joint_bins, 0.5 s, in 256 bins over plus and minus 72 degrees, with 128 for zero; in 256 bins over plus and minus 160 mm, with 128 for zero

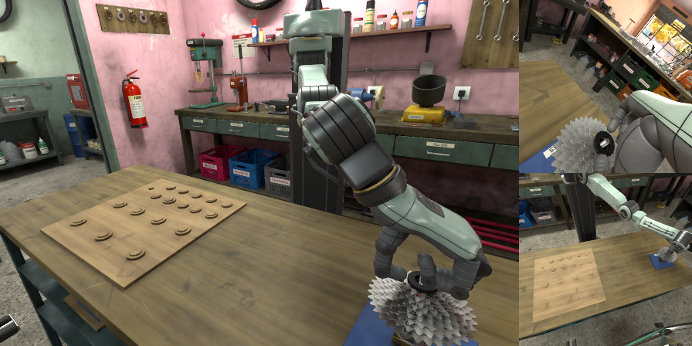R joints -15 73 27 37 -90 -73, 777 314 139, 0 2 -100, -2 100 2, 25, tips 22 26 129, 22 87 130, 8 52 89, -13 48 79. Torso joints 525. Base. Camera 1150 226 450, -86 -36 -37, -37 93 -5

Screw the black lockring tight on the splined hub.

128 128 128 128 128 128 42 128 129 127 129 125 127 128 128 128 128 128 128 128 128 128 128
